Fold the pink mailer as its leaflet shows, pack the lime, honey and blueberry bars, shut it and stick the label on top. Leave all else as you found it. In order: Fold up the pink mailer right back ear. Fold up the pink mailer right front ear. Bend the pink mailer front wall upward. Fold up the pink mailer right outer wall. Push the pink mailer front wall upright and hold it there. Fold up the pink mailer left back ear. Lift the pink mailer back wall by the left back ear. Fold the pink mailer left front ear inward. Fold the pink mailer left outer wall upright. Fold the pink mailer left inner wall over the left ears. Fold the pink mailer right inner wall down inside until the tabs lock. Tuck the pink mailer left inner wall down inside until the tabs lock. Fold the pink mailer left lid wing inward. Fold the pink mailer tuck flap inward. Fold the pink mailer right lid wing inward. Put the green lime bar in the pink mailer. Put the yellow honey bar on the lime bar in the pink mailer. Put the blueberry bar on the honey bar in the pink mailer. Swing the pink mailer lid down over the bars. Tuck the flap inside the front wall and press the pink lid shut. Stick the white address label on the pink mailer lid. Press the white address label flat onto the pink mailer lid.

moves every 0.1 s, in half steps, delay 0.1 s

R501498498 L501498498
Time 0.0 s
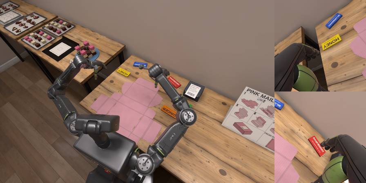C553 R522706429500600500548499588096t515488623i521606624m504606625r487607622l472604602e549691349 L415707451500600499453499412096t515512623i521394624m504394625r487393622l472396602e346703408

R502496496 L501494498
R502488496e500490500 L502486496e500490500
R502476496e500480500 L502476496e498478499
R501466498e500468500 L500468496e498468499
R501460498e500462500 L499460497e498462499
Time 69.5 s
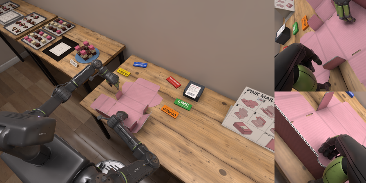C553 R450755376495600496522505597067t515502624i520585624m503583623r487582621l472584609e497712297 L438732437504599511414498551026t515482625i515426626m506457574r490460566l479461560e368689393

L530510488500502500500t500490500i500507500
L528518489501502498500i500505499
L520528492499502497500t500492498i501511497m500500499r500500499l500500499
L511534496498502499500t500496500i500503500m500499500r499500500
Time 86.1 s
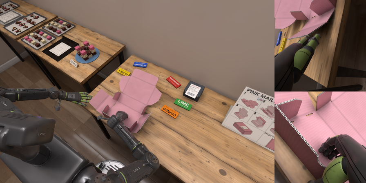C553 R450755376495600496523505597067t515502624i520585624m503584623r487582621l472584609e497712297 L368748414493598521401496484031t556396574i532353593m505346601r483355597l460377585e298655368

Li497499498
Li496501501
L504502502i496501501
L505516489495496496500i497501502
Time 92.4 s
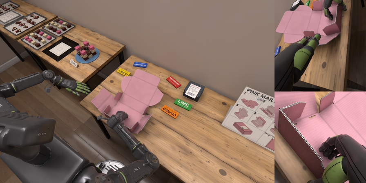C553 R449755376496600496523505597068t516502625i520588624m504583623r487582621l472584609e497712297 L370722416500600500400500502029t556396574i527356597m504346602r483355597l460377585e298655367

Le500500500
Le500500500
Le500500500
Le500500500
Le500500500
Le500500500
Le500500500
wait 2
Lt504502501i499501501
Lt524521509i498504503m500503502r500501501l501500500
Lt529554526i496508507m500508505r502504503l502499500
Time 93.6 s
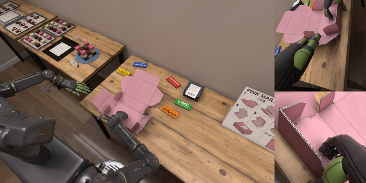C553 R449755376496600496523505597068t516502625i520588624m504583623r487582621l472584609e497712297 L370722416500600500400500502030t556396574i527357597m504346602r483355597l460377585e298655367

Lt509586538i495510507m500518506r503506504l505499500
Lt466603533i496510507m500518504r504511505l507498499
Lt435592510m500511500r503507503l507499499
Lt443558495i499503502m500505499r502504501l505499499
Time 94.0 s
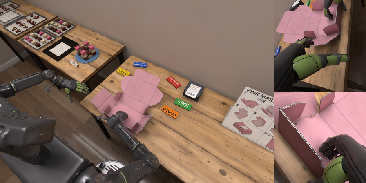C553 R449755376496600496523505597068t516502625i520588624m504583623r487582621l472584609e497712297 L370722416500600500400500502096t573477613i522368605m504364609r486362602l464376584e298655367

Lt467529488m500503499r501503501
Lt492511493
Lt497504496
Lt497501498
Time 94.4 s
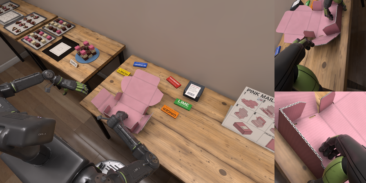C553 R449755376496600496523505597068t516502625i520588624m504583623r487582621l472584609e497712297 L370722416500600500400500502096t518535610i521370607m504369608r487368604l468375584e298655367

L516504512496494498500t497492506i500505505m500510509r500506505l503508509
L541512531485484495500t499490508
L557518543478476491500i500506505m500504504r500506505l501504505
L562520547476472491500t500499501i500507505m500503502r500506504l500502502
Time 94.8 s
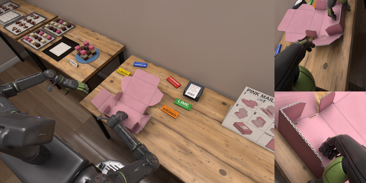C553 R449755376496600496523505597068t516502625i520588624m504584623r487582621l472584609e497712297 L374723419502600495400502496096t515531612i521374611m504377614r488373608l471381590e300658371

L562518547477472489500t500500499r500505503l500501501
L561518545477472489500t500500499i500503502
L559520544477472489500t500498501r500501501
L559520544477472489500
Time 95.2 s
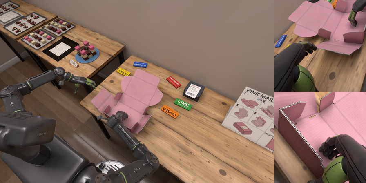C553 R449755376496600496523505597068t516502625i520588625m504583623r487582621l472584609e497712297 L387727428513597478404507475096t515529613i521380615m504380616r488379612l471383592e310668380

L559520544476472491500
L559520544476472491500t500502499i500502501
L559522544478474490500t500495502i500505502m500503501e556526527
L559522544478472490500t499499500i500501500m499500500
